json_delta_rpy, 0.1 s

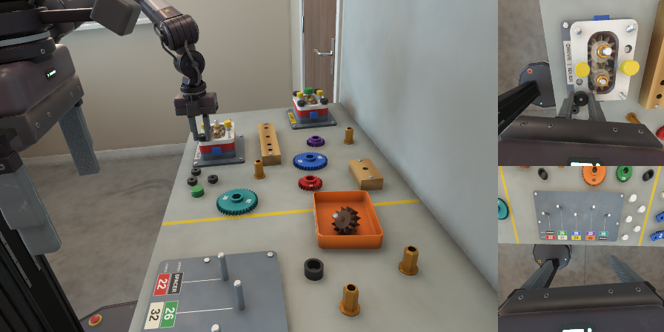R 340 -437 313, 0 0 -100, 0 -100 0, 110. L 435 189 84, 0 0 -100, 97 -23 0, 25. Base. Camera 483 -712 470, 8 87 -49, 99 -14 -9

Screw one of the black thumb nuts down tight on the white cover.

{"left": {"rotation": {"roll": 0.0, "pitch": 0.0, "yaw": -10.7}, "grip": 0.37}}
